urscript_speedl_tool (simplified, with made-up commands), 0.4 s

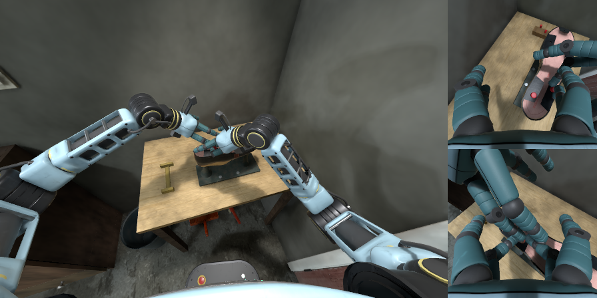R -41 388 368, -61 66 45, 59 -1 81, 112, tips 19 -66 131, 19 66 131, -19 12 130, -19 -13 130. L -73 371 417, 53 70 47, 67 -1 -74, 112, tips 19 66 131, 19 -66 131, -19 -66 131, -19 66 131. Base. Head -5 49. Camera 598, 0 75 66, 100 0 0

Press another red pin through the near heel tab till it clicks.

right: speedl(in_tool([0.000, 0.000, 0.000, 0.00, 0.00, 0.00]), a=5)
right: rq_move(1)
right: set_thumb([0.000, 0.000, 0.000])
right: set_index([0.000, 0.000, 0.000])
right: set_middle([0.000, 0.000, 0.000])
right: set_ring([0.000, 0.000, 0.000])
left: speedl(in_tool([-0.001, 0.000, 0.003, -0.01, 0.00, 0.01]), a=5)
left: rq_move(0)
left: set_thumb([0.000, 0.000, 0.000])
left: set_index([0.000, 0.000, 0.000])
left: set_middle([0.000, 0.000, 0.000])
left: set_ring([0.000, 0.000, 0.000])
set_base([0.000, 0.000, 0.000])
set_head([0.00, 0.00])
